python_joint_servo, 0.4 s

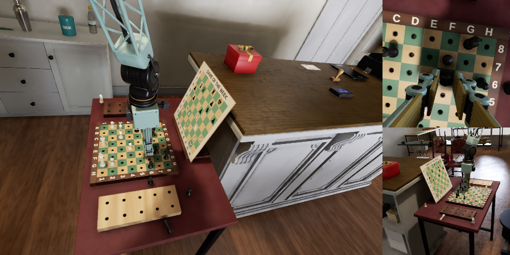R joints 42 38 118 -12 21 58, 532 -478 59, 1 -10 -99, -100 -2 -1, 27. Torso joints 109. Base. Camera 3 -395 662, 69 -32 -65, -27 -94 19
arm.servo_j([0.727, 0.656, 2.057, -0.202, 0.363, 1.014])
arm.gripper.move(0.027)
torso.move(0.109)
base.move(0.000, 0.000, 0.000)

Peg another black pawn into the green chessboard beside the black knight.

arm.servo_j([0.724, 0.595, 2.043, -0.187, 0.438, 0.997])
